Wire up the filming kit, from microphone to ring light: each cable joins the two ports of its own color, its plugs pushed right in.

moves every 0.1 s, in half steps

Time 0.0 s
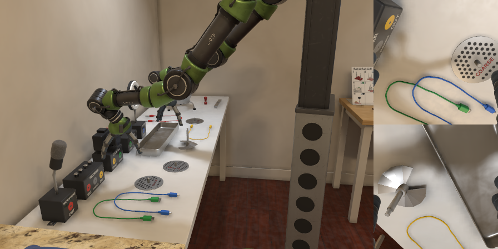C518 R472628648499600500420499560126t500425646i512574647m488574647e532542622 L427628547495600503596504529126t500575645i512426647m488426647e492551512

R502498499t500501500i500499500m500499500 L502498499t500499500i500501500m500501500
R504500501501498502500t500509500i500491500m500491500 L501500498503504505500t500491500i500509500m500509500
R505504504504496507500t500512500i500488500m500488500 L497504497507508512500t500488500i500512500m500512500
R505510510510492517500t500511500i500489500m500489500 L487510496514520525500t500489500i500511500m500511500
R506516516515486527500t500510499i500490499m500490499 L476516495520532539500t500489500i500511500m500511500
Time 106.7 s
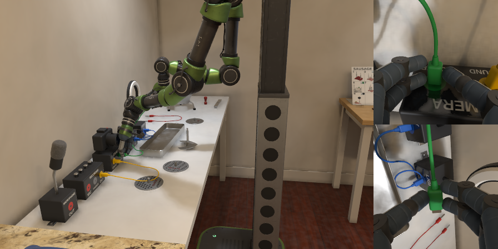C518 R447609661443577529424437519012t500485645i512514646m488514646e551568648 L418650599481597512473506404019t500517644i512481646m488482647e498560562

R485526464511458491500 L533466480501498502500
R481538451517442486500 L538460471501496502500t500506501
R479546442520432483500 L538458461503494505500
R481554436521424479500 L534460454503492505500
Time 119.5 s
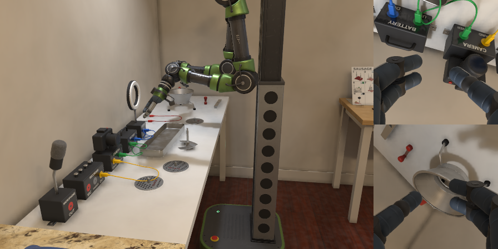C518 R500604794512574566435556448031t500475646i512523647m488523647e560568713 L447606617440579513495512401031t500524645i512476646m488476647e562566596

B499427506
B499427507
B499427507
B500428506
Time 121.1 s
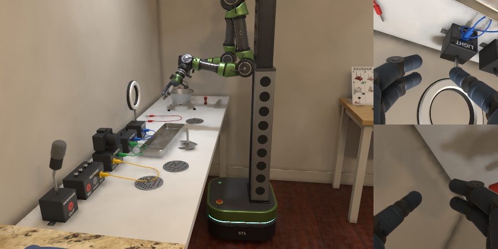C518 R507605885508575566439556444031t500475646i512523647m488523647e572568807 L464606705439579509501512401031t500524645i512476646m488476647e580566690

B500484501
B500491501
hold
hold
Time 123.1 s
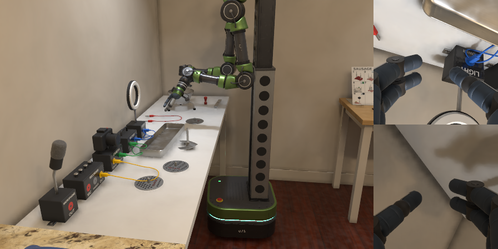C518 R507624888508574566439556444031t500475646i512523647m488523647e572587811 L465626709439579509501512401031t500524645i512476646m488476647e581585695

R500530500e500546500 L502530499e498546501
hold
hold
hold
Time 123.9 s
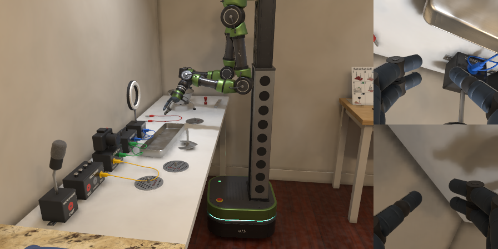C518 R506628890508575566438555445031t500475646i512523647m488523647e572593811 L463632711440580509501512401031t500524645i512476646m488476647e579592695

R494474548500510515500 L432520605501502484500
R494466565501514519500 L423520634499504481500
R495460576500516521500 L425516651500504479500
R498448591501518525500 L434514660498504479500
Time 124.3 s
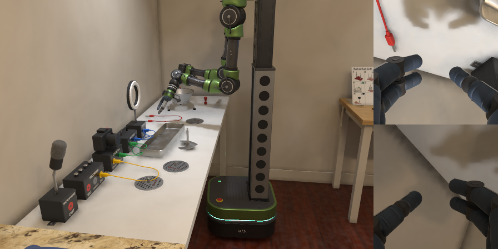C518 R505624899505575566429549449031t500475646i512523647m488523647e567593814 L451635731448585509501511401031t500524645i512476646m488476647e559593702

R505438606502520528500 L445514659498504479500
R513428618506522531500 L461522641497504482500
R520422623506522531500 L473532615498502487500
R523430605507518527500 L486536575498502491500
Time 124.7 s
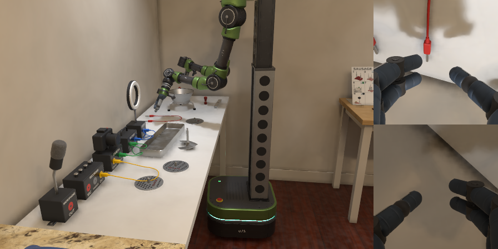C518 R506613917501575566417537458031t500475646i512523647m488523647e561592820 L445639752456590508501509400031t500524645i512476646m488476647e542590715

R521446577506512521500 L495532540
R514466544505508512500 L500522515
hold
hold
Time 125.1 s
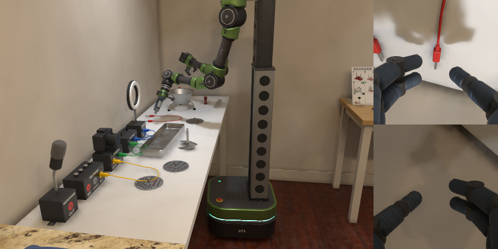C518 R508608925498573568413532463031t500475646i512523647m488523647e558591825 L444643756458590508500509400031t500524645i512476646m488476647e538588718

hold
hold
hold
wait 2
R502498494 L501498496
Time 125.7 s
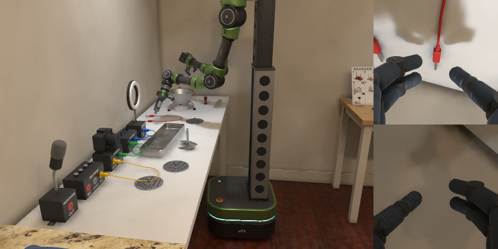C518 R508608925499573568413532463031t500475646i512523647m488523647e558591825 L444643756458590508500509400031t500524645i512476646m488476647e538588718

hold
hold
hold
hold
L482508499498500491500
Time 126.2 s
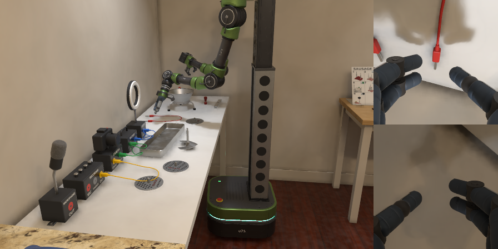C518 R508608925499573568413533463031t500475646i512523647m488523647e558591825 L444643756458590508500509400031t500524645i512476646m488476647e538588718

L464520502495500480500
L445540503493498467500
L440556505493498460500
L449564502492498462500
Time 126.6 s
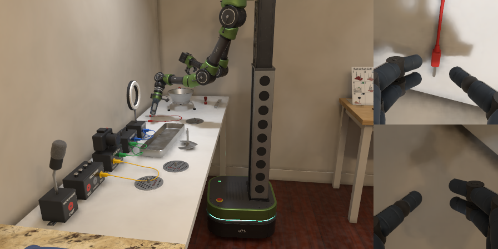C518 R508608925499573568413533463031t500475646i512523647m488523647e558591825 L437650756473596505502506400031t500524645i512476646m488476647e526583724

L466564501494500469500
L484554497
L497540497
L501524496
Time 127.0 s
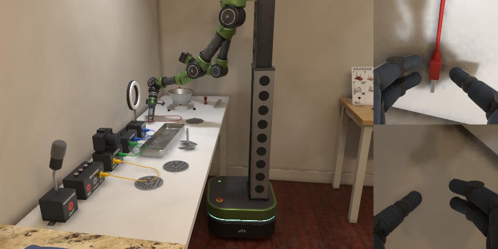C518 R508608925499573568413533463031t500475646i512523647m488523647e558591825 L434658757483599503502503400031t500524645i512476646m488476647e513574730

hold
hold
hold
hold
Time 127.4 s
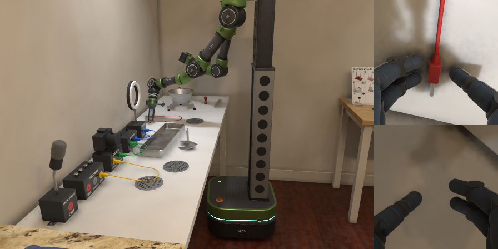C518 R508608925499573568413533463031t500475646i512523647m488523647e558591825 L434659756483599503503504400031t500524645i512476646m488476647e512573731

L502498499
Lt500497500i500503500m500504500
L504500499t500496500i500504500m500505500
L504502499m500505500
Lt500496500i500504500m500505500
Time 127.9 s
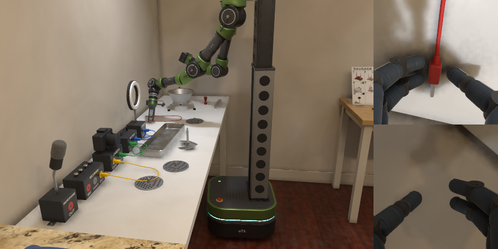C518 R508608925499573568413532463031t500475646i512523647m488523647e558591825 L434659757483599503502504400024t500521645i512480646m488481647e512573731

Lt500496500i500504500m500505500
Lt500496500m500505500
Lt500496501i500504501m500505500
Lt500496501m500505500
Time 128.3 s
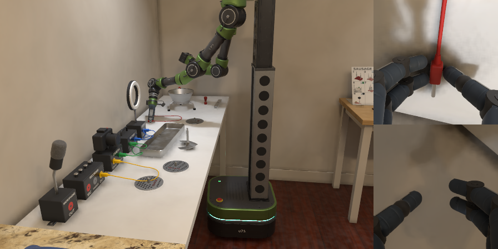C518 R508608925499573568413532463031t500475646i512523647m488523647e558591825 L434659757483599503502504400016t500517646i512482646m488486647e512573731

R499496496 Lt500496500i500504500m500505500
R490498491498496499500 L504496495t500494500i500505500m500506500
R476502483498494501500 L502488494t500499500i500506500m500500499
R447508466496486501500 L502478492500498500500i500505500m500500499
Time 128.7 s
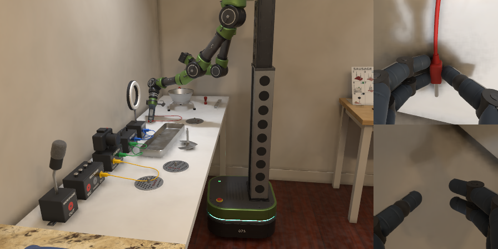C518 R506608924497574568414532461031t500475646i512523647m488523647e558591825 L434659757483599503503504400012t500515647i512486647m488487647e513573731

R421512448493480502500 L502470492502496501500t500493497i500503498m500507497
R397518424489474503500 L503468488504494501500t500484492i500508495m500514495
R379522406487468502500 L504468485505492504500t500476488i500514493m500519492
R373524392485466502500 L508472479505490504500t500476487i500517492m500520491
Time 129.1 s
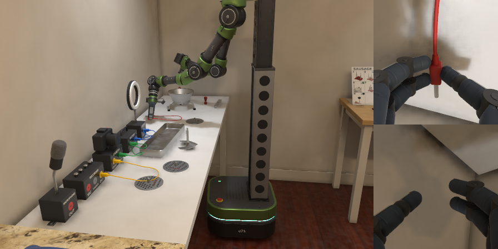C518 R490611913488577563419529449031t500475646i512523647m488523647e555590823 L434654755482598504506505400008t500513645i512486646m488488647e515576728

R372524381485464502500 L509476478505488504500t500478489i500517493
R378524375485464502500 L510480474505486504500
R384526368483464501500 L510482474507484504500
R390526362484464499500 L510486472507482506500
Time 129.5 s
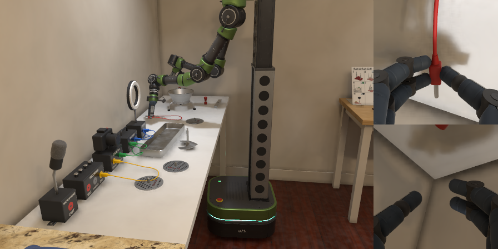C518 R471616894477582553430524432031t500475646i512523647m488523647e551590820 L435651752480598506513508401008t500512645i512486646m488488647e518579725

R398526358484464499500 L511488470508482507500
R406526352484464497500 L511490468508482507500
R413524348484464497500 L514492467508482507500
R421524342484464497500 L514492467508480507500
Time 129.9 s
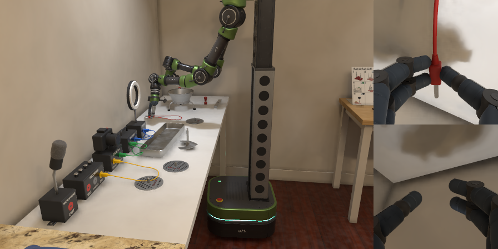C518 R456620871469586541445519419031t500475646i512523647m488523647e547589817 L437650747476597508522513403008t500512645i512486646m488488647e522582721

R429526337484464497500 L515494465508478507500
R438526334485464496500 L516496461508476507500
R447528332487464496500 L516496459508476507500
R456528331487464494500 L518498459510476507500
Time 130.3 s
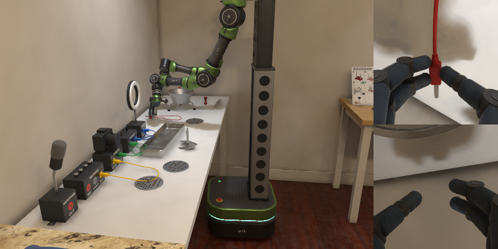C518 R446624846465589529461514409031t500475646i512523647m488523647e545588812 L439649742472595509533519407008t500512645i512486646m488488647e527585717

R463528329487464494500 L519496458510474507500
R471530327485464494500 L522498454510472509500
R480530325485464494500 L525498451512470510500
R490534326486464492500 L528500448512466510500
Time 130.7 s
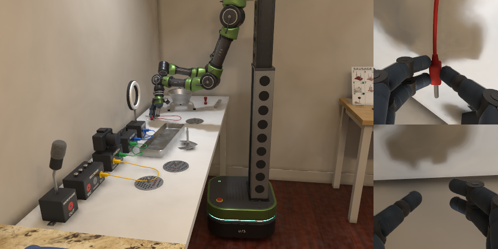C518 R441629819464592516479508402031t500475646i512523647m488523647e543588806 L441649735466593510545526415008t500512645i512486646m488488647e532588713

R499538327488466492500 L531500444512464510500
R508546331488466490500 L533500439514460510500
R513552343490468491500 L538500436514458510500
R515552379492476493500 L533500443512462510500
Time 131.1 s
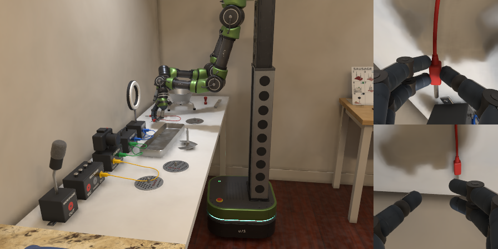C518 R441637793467594504497504400031t500475646i512523647m488523647e542587800 L446649725459591509560534428008t500512645i512486646m488488647e540590708

R513546418493484496500 L529500457508470507500
R509532457 L518500474505480506500
R505518483
L506500495
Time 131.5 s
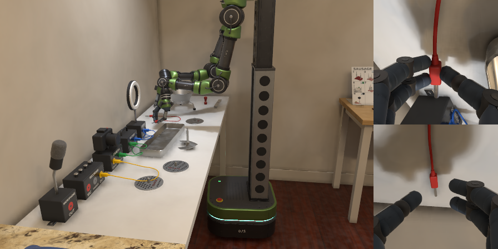C518 R443642786468595501502501400031t500475646i512523647m488523647e542587798 L449649721455589506567538436008t500512645i512486646m488488647e545592705

hold
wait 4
L501498502t500479490i500518492m500521491
R503500503
hold
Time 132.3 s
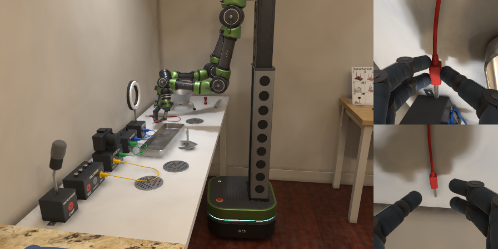C518 R443642786468595500502501400031t500475646i512523647m488523647e542587798 L449649721455589506567538436008t500512645i512486646m488489647e545592705

L501498502
R501498502
hold
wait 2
R485508502498500493500
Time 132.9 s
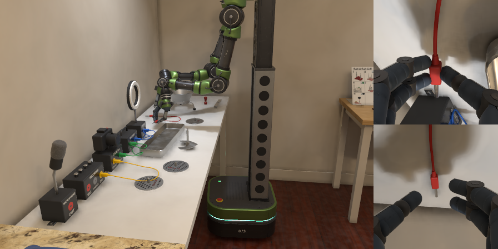C518 R443642786468595500502501400031t500475646i512523647m488523647e542587798 L449649721455589506567538436008t500512645i512486646m488489647e545592705

R468520503498500485500
R453542505495500476500
R448560506494500469500
R457570506494500471500
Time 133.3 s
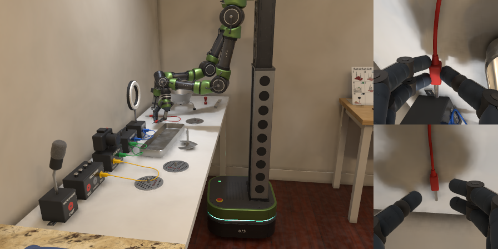C518 R438646786475597499502500400031t500475646i512523647m488523647e532582796 L449649721455589506567538436008t500512645i512486646m488489647e545592705

R470570504494500477500
R486558504
R498544501498500493500
hold
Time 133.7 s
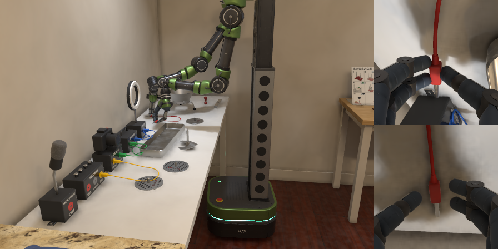C518 R433657787488599496502497400031t500475646i512523647m488523647e520574794 L449649721455589506567538436008t500512645i512486646m488489647e545592705

hold
hold
hold
R502500501
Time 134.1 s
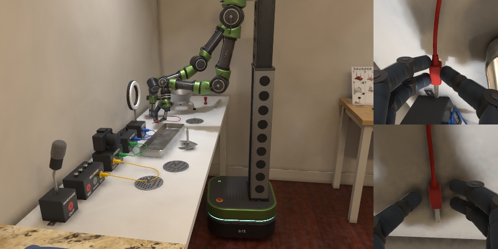C518 R433659787488599496502497400031t500475646i512523647m488523647e518573794 L449649721455589506567538436008t500512645i512486646m488489647e545592705

hold
hold
Rt500505500i500495500m500496500
R502500501m500495500
Rt500505500i500494500m500495500
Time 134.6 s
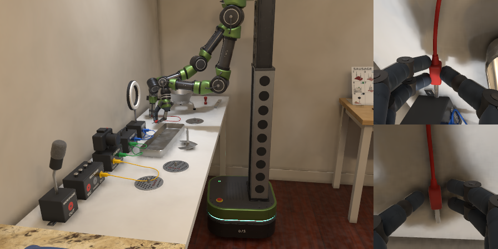C518 R433659787488599496502497400024t500479646i512520647m488520647e518573794 L449649721455589506567538436008t500512645i512486646m488489647e545592705

Rt500505500i500494500m500495500
Rt500505500i500494500m500495500
R504500501t500505500i500494500m500495500
Rt500505500i500494500m500495500
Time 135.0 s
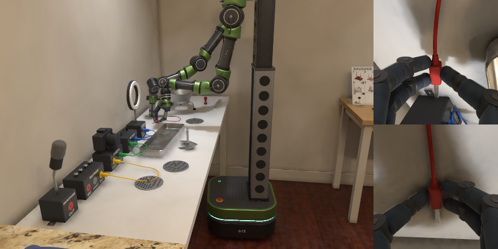C518 R433659787488599496502496400013t500484646i512514647m488515647e518573794 L449649721455589506567538436008t500512645i512486646m488489647e545592705

R504498501t500505500i500494500m500495500
R503488503t500501500i500499500m500495500 L502492499502502501500
R503476503t500506498i500495498m500496499 L504484495502506501500
R505448504496500499500t500514493i500489495m500490495 L508468488504512501500
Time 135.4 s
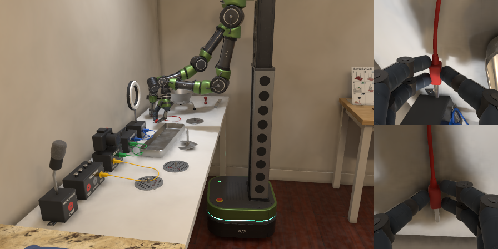C518 R433658787488599496502496400010t500485646i512513647m488513647e519573794 L449648721455589508566539435008t500512645i512486646m488489647e546592705

R513422506490500497500t500523488i500482491m500485492 L509454482505518504500
R527396508481498494500t500523487i500482491m500483491 L516438475507526506500
R546382513469494493500t500522489i500481491 L521428471507530506500
R564372517457486491500m500482492 L526422468506532508500
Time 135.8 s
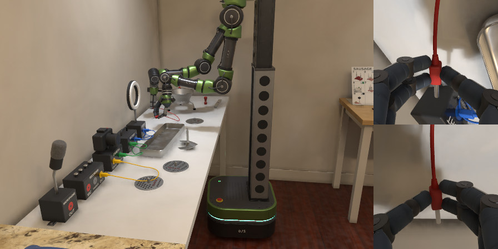C518 R437643788491599486503486401008t500488644i512512647m488513646e526579798 L451639717455588517556542429008t500512645i512486646m488489647e550592703

R580370519448478493500 L529420467504532507500
R592372521443470496500 L532422468504530507500t500480491m500521490
R600374521441462502500 L534428468502528507500
R605376520441456508500 L534434470500526506500
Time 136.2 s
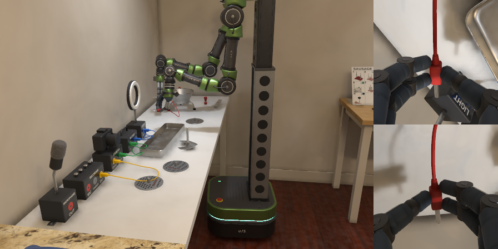C518 R450623790497590457517458411008t500488644i512512647m488513646e537586806 L455628712455585526542546422008t500513645i512487646m488489647e556593701

R608378521446452515500 L535440473498524506500
R611382520450448521500 L533442474498522506500
R613384521455446526500 L534446477498520506500
R613388519459446532500 L531452478496518505500
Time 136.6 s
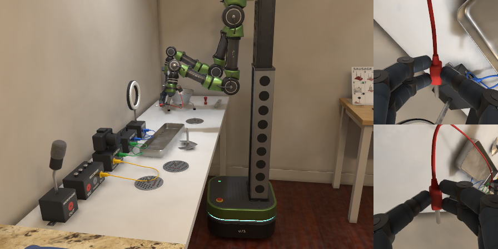C518 R467605793502576435544441432008t500488644i512512647m488513646e549590811 L460619709456584531531547417008t500513645i512487646m488489647e560593701

R610396517465448534500 L530456482496516505500
R590416512472456531500 L525466485497514503500
R569440508481468524500 L520474489497510503500
R541464504490480514500
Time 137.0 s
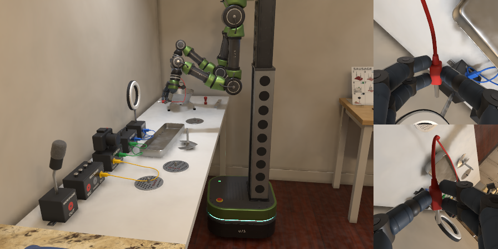C518 R480593795506567426565441451008t500488644i512512647m488513646e559592813 L464614707456584532525546415008t500513645i512487646m488489647e563593701

R520482502494490507500
hold
hold
hold
hold
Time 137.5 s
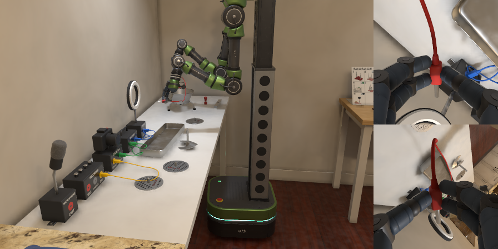C518 R482591795507566425568442456008t500488644i512512647m488513646e560592814 L464613706456584532524545414008t500513645i512487646m488489647e564593701

B500501500
Rt500520491i500480491 B500504500
B500509500
B501514500
